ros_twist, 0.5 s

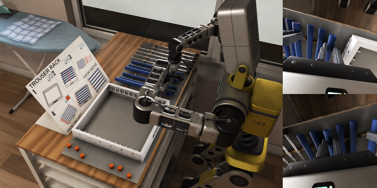R 376 -209 50, 0 7 -100, 1 100 7, 19. L 378 -86 62, -1 -24 -97, 0 97 -24, 19. Base. Camera 67 906 1063, 29 -65 -70, -92 -39 -2

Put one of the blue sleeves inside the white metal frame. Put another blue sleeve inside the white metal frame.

right_twist: {linear: {x: 0.025, y: 0.056, z: 0.097}, angular: {x: -0.02, y: 0.00, z: 0.30}}
right_gripper: {position: 0.000}
left_twist: {linear: {x: 0.069, y: 0.094, z: 0.170}, angular: {x: 0.05, y: -0.08, z: -0.36}}
left_gripper: {position: 0.000}
cmd_vel: {linear: {x: 0.000, y: 0.000}, angular: {z: 0.000}}
